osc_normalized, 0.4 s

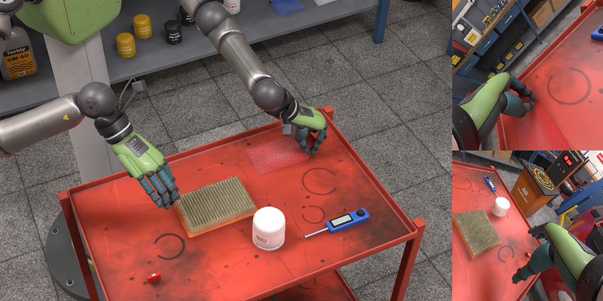R 559 -315 191, 0 0 -100, 100 0 0, 96, tips 15 -12 123, 21 106 124, 4 106 125, -13 107 122, -28 104 102. L 703 107 28, 2 3 -100, -66 -75 -4, 0, tips 14 -36 124, 24 -50 126, 6 -51 125, -9 -41 57, -21 -41 52. Camera 1258 -973 1275, -42 55 -72, 81 59 -2

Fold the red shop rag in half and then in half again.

[0.000, 0.000, 0.000, 0.000, 0.000, 0.000, -1.00, 0.000, 0.000, 0.000, 0.000, 0.000, 0.000, 0.000, 0.000, 0.000, 0.000, 0.000, 0.000, 0.000, 0.000, 0.000, -0.082, -0.140, 0.176, 0.140, -0.102, 0.120, 1.00, 0.000, 0.000, 0.000, 0.000, 0.000, 0.000, 0.000, 0.000, 0.000, -0.005, -0.013, -0.012, 0.000, 0.000, 0.000]
